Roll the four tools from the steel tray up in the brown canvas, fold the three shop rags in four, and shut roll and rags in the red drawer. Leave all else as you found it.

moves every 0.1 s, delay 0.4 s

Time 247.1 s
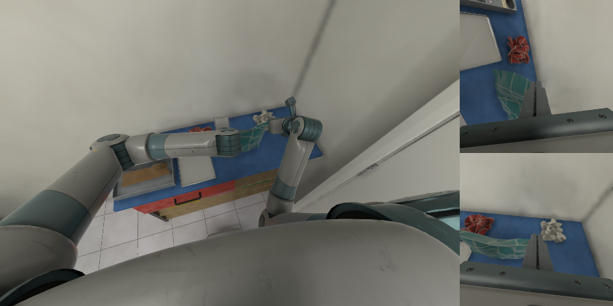C558 R547639380483564575598501521002e540653269 L489639367484564575486423563002e416603312 E488558

hold
hold
hold
hold
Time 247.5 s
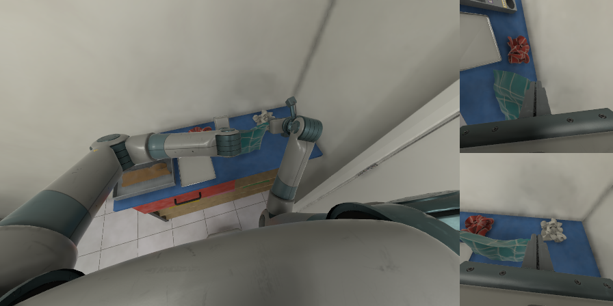C558 R547639380483564575598502521002e540653269 L489639367484564575486424563002e416603312 E488558

hold
hold
hold
hold
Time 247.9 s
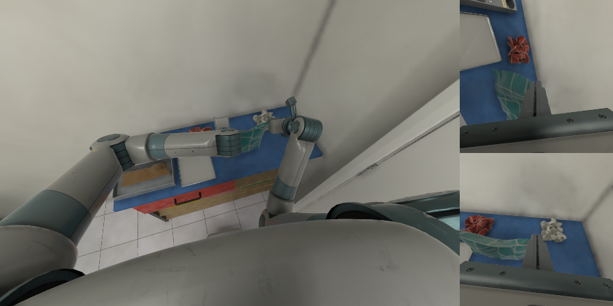C558 R547639380483564575598501521002e540653269 L489639367484564575486424563002e416603312 E488558

hold
R500503505 L499503504
R500507511 L497507509
R500511516500500499500 L495511514
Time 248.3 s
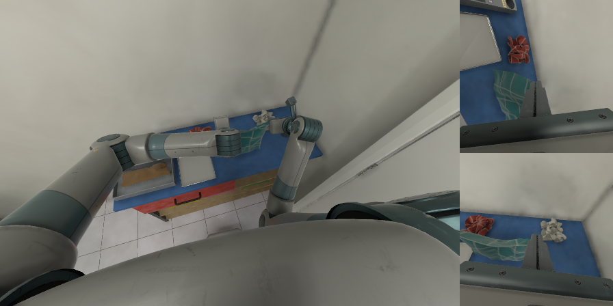C558 R547639380483564575598501521002e540653269 L489639367484564575486423563002e416603312 E488558

R500512517 L495512516
R500512518501500499500 L494512517
R500512518501500499500 L494512516
R499512518e504499507 L495512517
R497512518 L495513518
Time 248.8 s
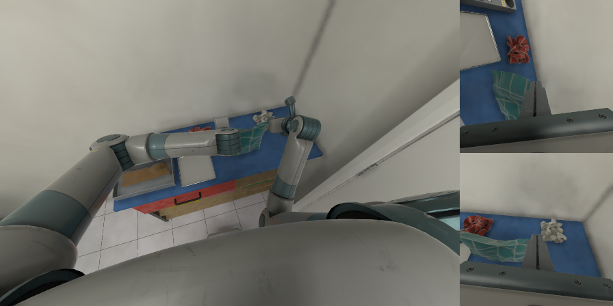C558 R547641383483564575598501521002e540652270 L488641369483564575486423563002e415603312 E488558

R496513519 L495513519
R495514519 L495513519
R495514519 L495513519
R495513519 L495513519
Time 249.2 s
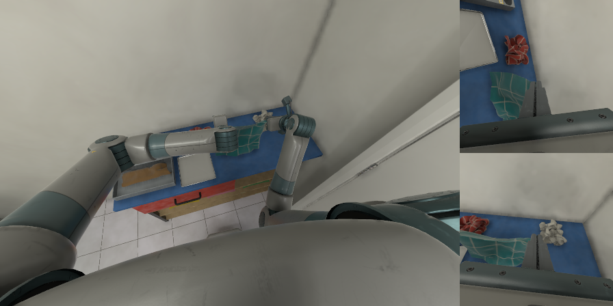C558 R547645388484564575598500521002e541652272 L487645375483564575486424563002e414604311 E488558

R495513519 L495513519
R496512519 L495513519
R496513519 L495513519e503498502
R496513519 L495513519
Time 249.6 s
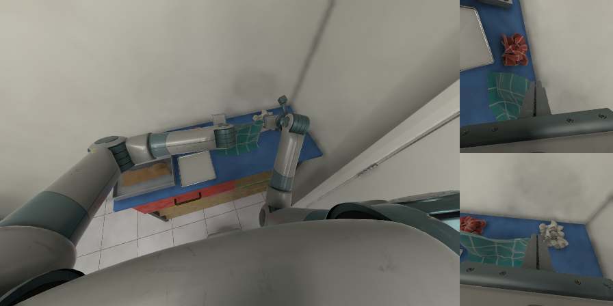C558 R546649395484564575598500521002e541652274 L485649381483564575486424563002e414604311 E488558

R496514519e503497511 L496514519
R495515519 L496515519
R495516518 L495516518
R495517518 L495516518
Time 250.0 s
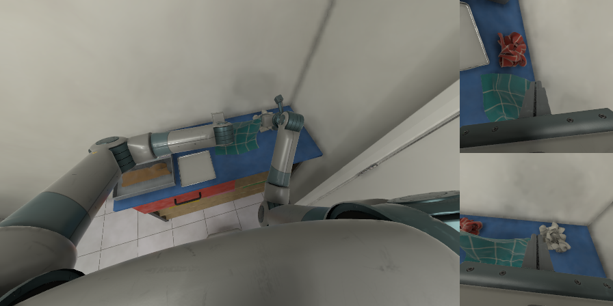C558 R544654401484564575598500521002e540651277 L484654387483564575486424563002e415605311 E488558

R496517517 L495517518
R496517518e493495513 L496517518
R496517518e486493514 L496517518
R495517518e486492514 L496517517
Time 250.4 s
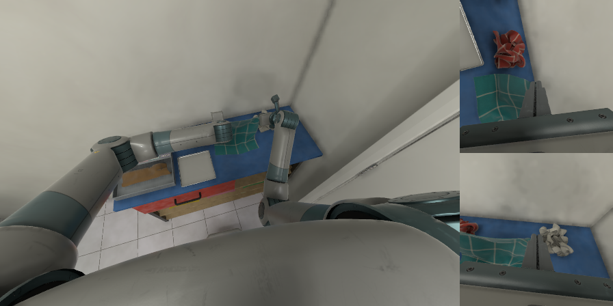C558 R543659407484564575598500521002e540650280 L483659394483564575486424563002e416605311 E488558

R495517517e490493514 L495517517
R496516518 L495517517
R496517517 L495517518
R496517518 L496516518
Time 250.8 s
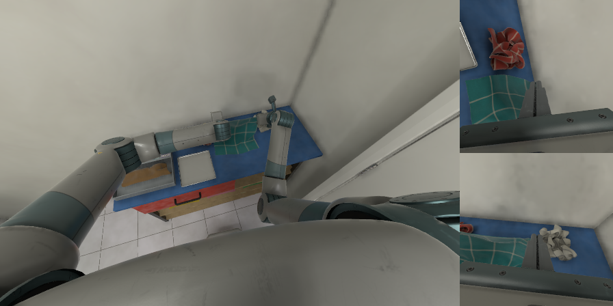C558 R542664413484564575598500521002e539649283 L481664400483564575486424563002e418606311 E488558

R496517518 L496516518
R496516517 L495516517
R497511512 L496511512
L498506506
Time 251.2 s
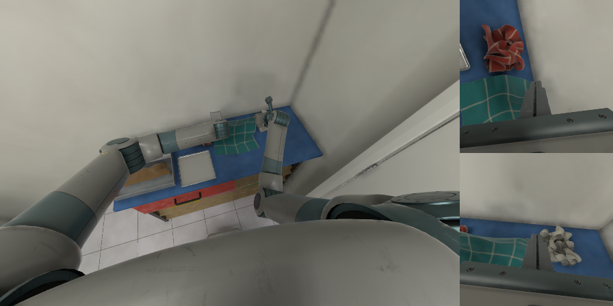C558 R540670419484564575598500521002e537647286 L480670405483564575486424563002e421607311 E488558

hold
hold
hold
hold
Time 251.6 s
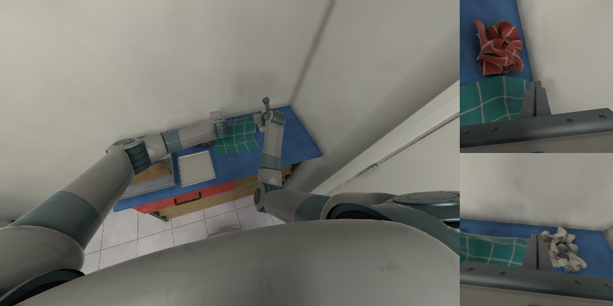C558 R539675424484564575598500521002e537645290 L479675411483564575486424563002e424608311 E488558

hold
R500503492 L500503492
R501507484 L501507484
R501511477500499500500 L501511478501500501500
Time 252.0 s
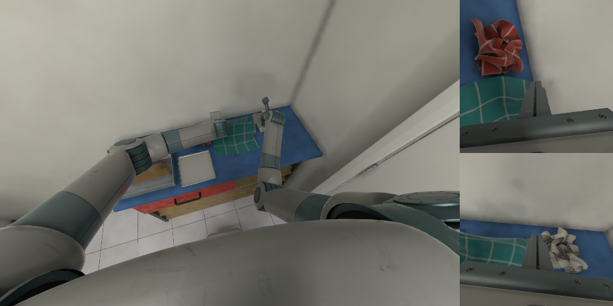C558 R539676425484564575598500521002e537645291 L478676412484564575486423563002e425608311 E488558

R501512475 L501512475e496509493
R500513474 L501513474
R500513474e503508478 L501513475
R501514475 L502514475
R502514476 L502515476501500500500
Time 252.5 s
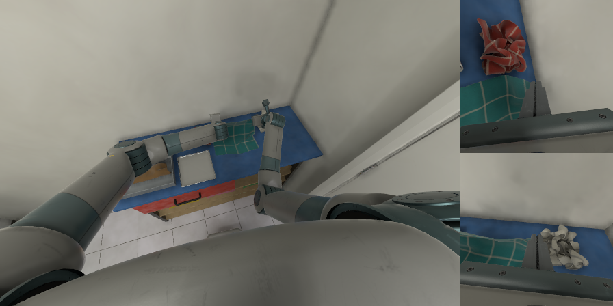C558 R539678422484564575598500521002e537646287 L479678408484564575486423563002e424609309 E488558

R502515476 L502515476502500501500
R502515476 L502515477
R502515477 L502515477503500501500
R503515477 L502515477
